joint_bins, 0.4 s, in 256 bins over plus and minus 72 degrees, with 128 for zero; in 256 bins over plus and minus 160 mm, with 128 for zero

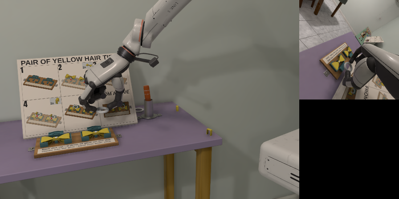R joints -17 42 85 44 47 -129, 697 325 87, 24 4 -97, 3 100 5, 20, tips 24 38 154, 24 96 157, 10 64 90, -14 60 80, -31 59 73. Torso joints 527. Base. Camera -153 652 393, 82 -50 -29, -53 -85 -3

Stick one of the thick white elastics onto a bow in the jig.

115 147 97 112 131 154 10 128 128 128 128 128 128 128 128 128 128 128 128 128 128 128 128 128 128 128
